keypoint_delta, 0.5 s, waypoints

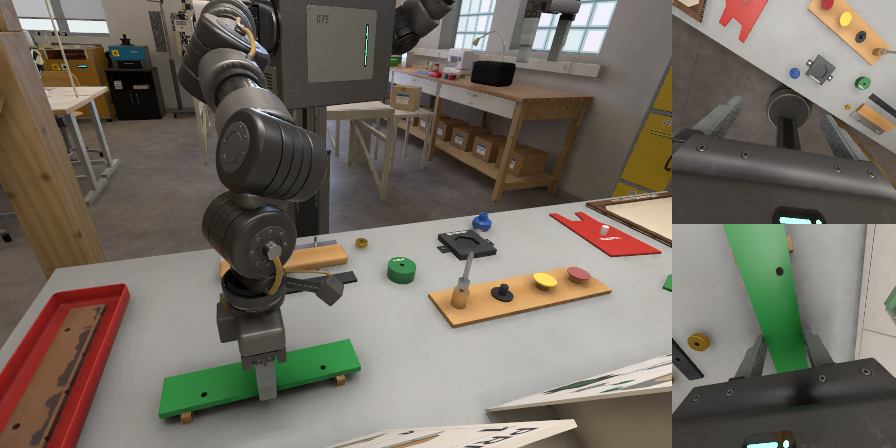R -83 386 298, 0 100 0, 28 0 -96, 49. L 408 29 762, 0 100 0, -81 0 -58, 110. Camera 414, 1 49 87, 100 -3 0

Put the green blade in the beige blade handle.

R500458505503501491498501510 L500500500500500500500500500
